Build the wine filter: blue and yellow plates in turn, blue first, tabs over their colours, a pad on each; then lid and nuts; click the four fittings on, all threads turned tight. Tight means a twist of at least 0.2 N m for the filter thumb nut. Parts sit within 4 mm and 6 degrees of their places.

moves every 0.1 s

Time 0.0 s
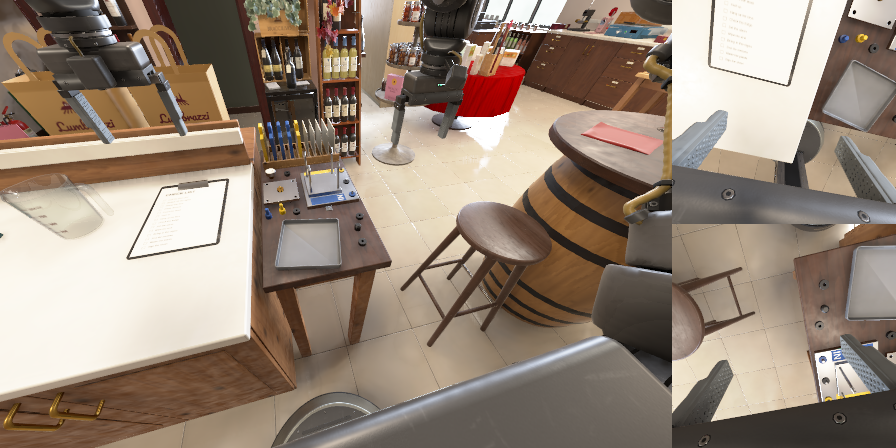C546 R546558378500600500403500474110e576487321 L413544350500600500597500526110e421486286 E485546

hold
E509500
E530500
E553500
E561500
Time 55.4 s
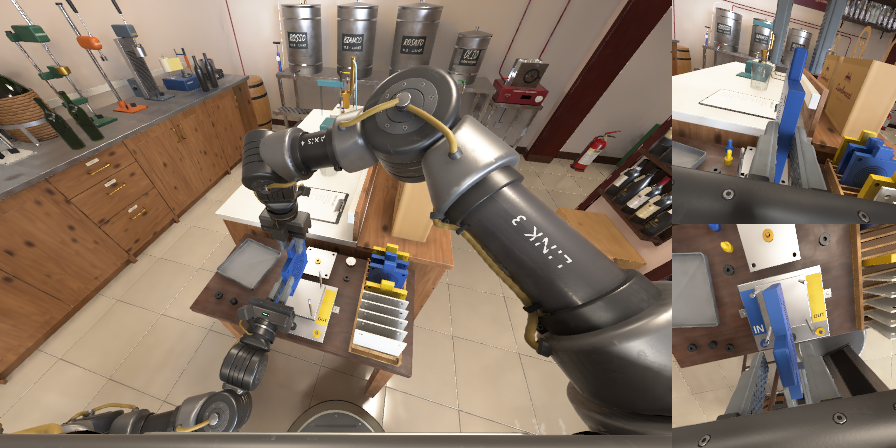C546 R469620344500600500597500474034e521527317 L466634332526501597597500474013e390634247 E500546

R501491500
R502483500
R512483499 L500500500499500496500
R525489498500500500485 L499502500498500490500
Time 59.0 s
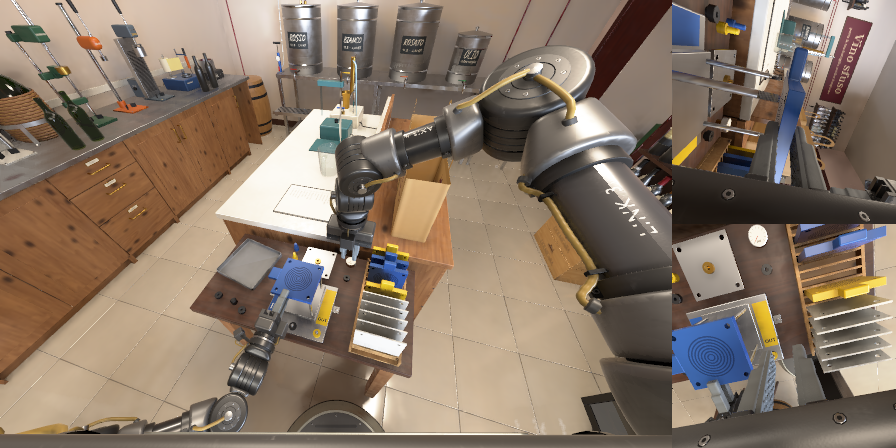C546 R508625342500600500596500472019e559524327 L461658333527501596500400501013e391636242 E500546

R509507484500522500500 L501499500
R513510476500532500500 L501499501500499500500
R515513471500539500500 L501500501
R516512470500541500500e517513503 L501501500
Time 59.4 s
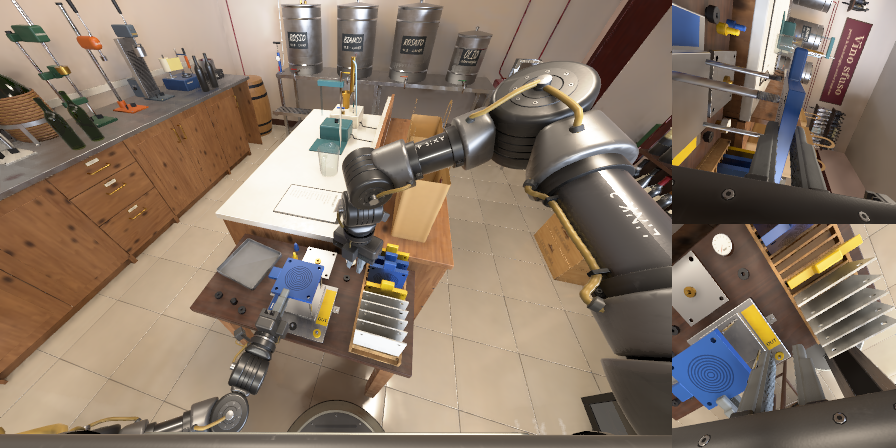C546 R512629335500600500579500438019e565528328 L461658334526501597500400501013e391636242 E500546

R516513469500543500500e514512502 L501504499
R515513469500543500500e512512502 L500505500
R515513469500543500500 L500506500500500501500
R516513469499542500500 L501505500
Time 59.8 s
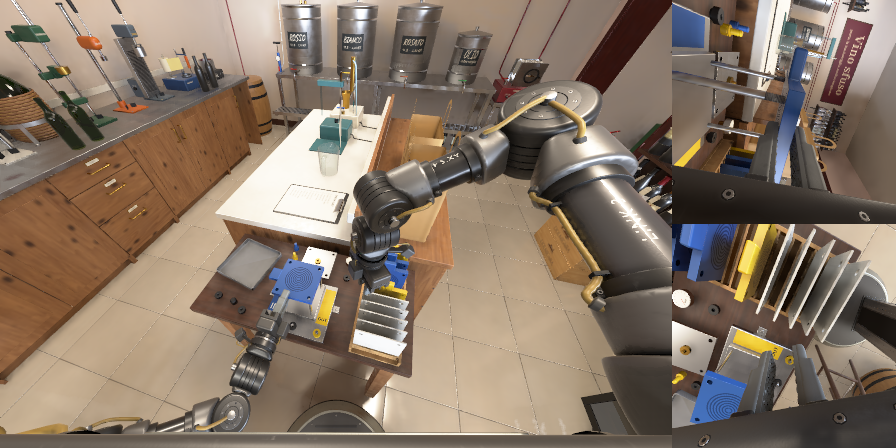C546 R518634323500600501532501405019e570533329 L461660334526501597501400501013e392636242 E500546

R516514469499541500500 L501507500499500502500
R516516470500539500500 L501508500499500502500
R514522473500530500500 L500507500499500502500
R513530475500519500500e502526503 L500506500
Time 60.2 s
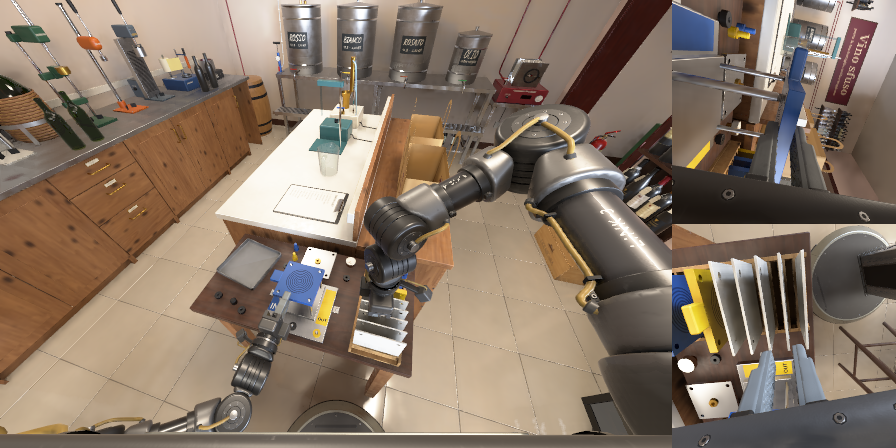C546 R524640311500600501482501402019e573541330 L461663334526503597503400503013e393637242 E500546

R512536477499509500500 L500505500
R510536480
R508529485 L500501500
R505519491 L500500500
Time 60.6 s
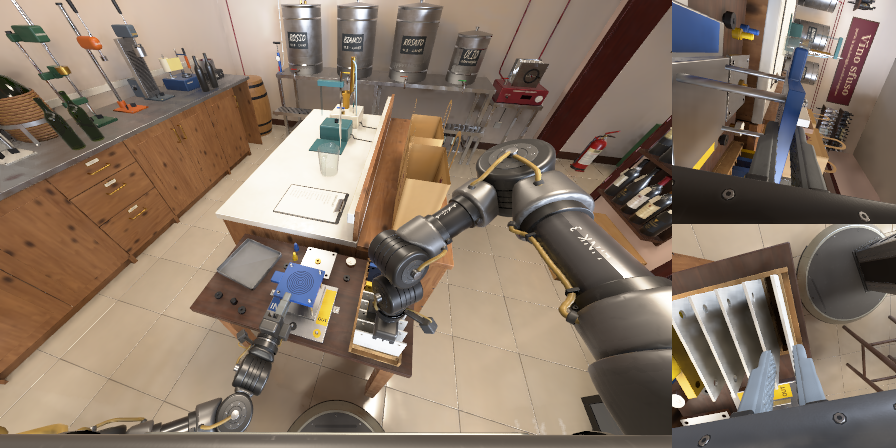C546 R528654303500600500474500403019e573554331 L462664334526504597504400503013e393637241 E500546

R502509496
hold
R500500500
hold
hold
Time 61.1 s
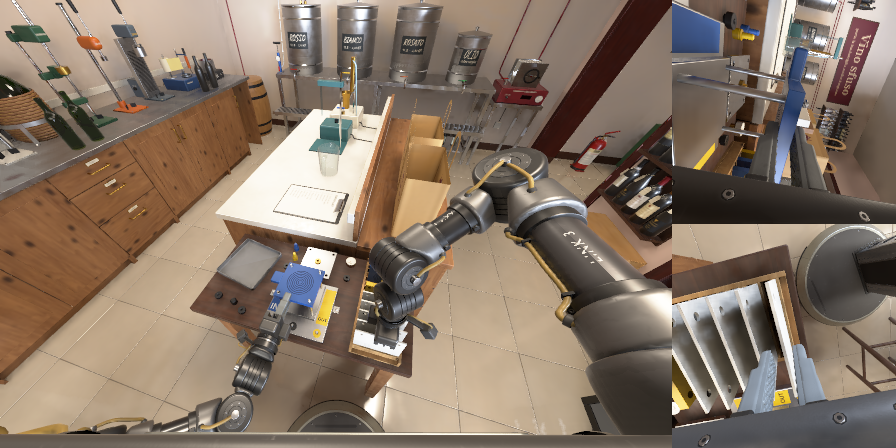C546 R529656302500600500474500403019e573556331 L462664334526504597504400503013e394637242 E500546

R499502500 L500502500
R498505500 L500507500500500500500
R496511501 L500514500499500500500
R494515502 L500521500498500499500
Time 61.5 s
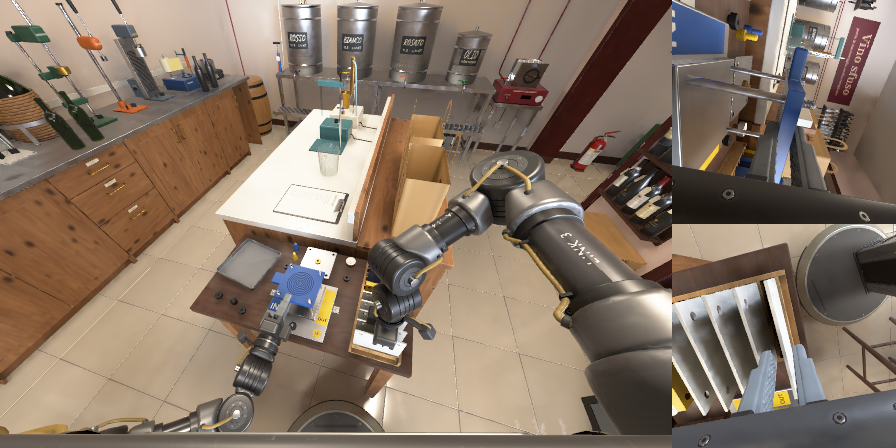C546 R528658303500600500474500403019e573558331 L461667334526504597504400503013e394637241 E500546

R493518502 L500527500497500499500
R493517502 L500530500498500499500e512505502
R495514501 L500530500498500500500
R497508501 L500525500498500499500
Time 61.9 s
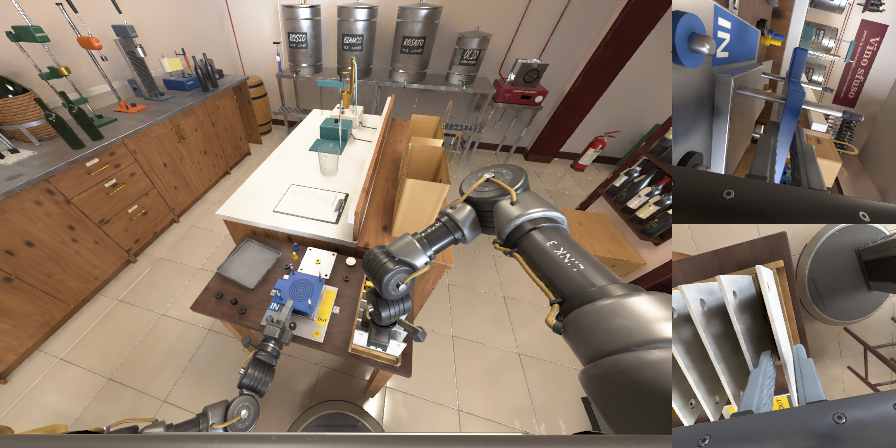C546 R526664303500600500474500403019e571564330 L461677334526507596503400506013e399639242 E500546

R498504500 L500518500
R499501500 L500512500499500500500
L501506500499500500500
R501499500500500500481 L500502500499500500510
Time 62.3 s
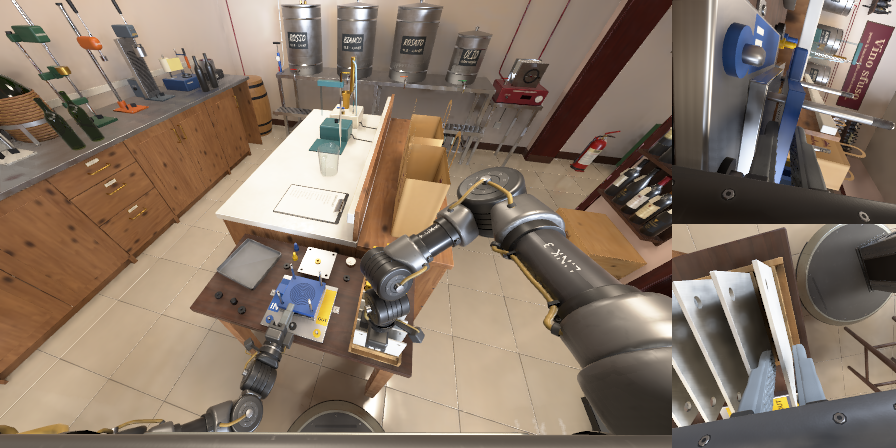C546 R525666303500600500474500403019e570565330 L461684334526509596502400509013e401640241 E500546

L500499500500500500505
R500500500
hold
hold
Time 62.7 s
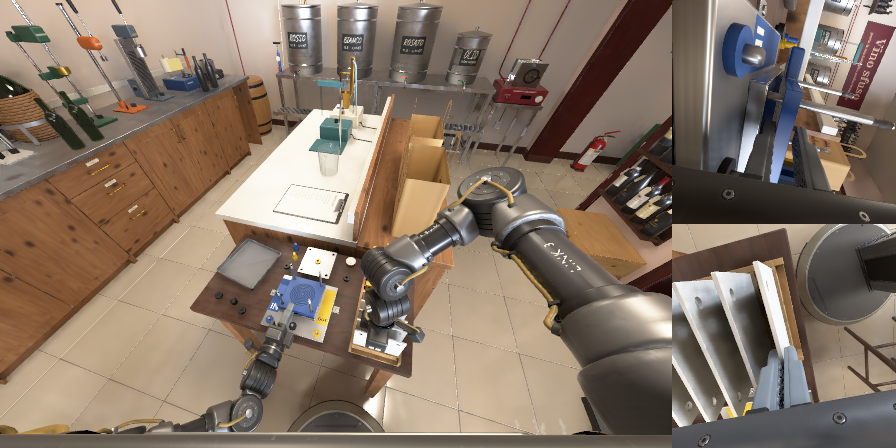C546 R525666303500600500474500403003e570565330 L461684334526509596503400509019e401640241 E500546

hold
R500499500 L500500499
R500492500 L499500495
R499482500 L497499490
R495468501e493470503 L495497482
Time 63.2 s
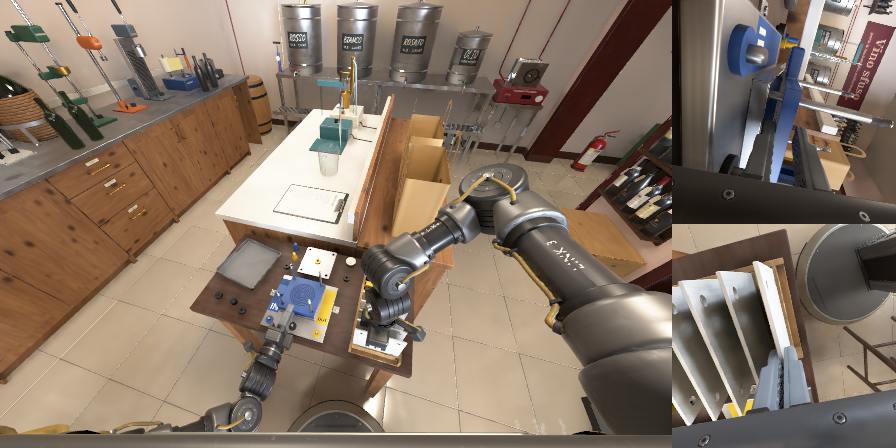C546 R525663303500600500474500403003e570562330 L461684332526509596503400509019e400640240 E500546

R487457503e486458504 L494493477502500503507
R472450507 L496482480505500514500
R459449511 L499470489509501525500
R451450513 L502461496511501533500e485491507
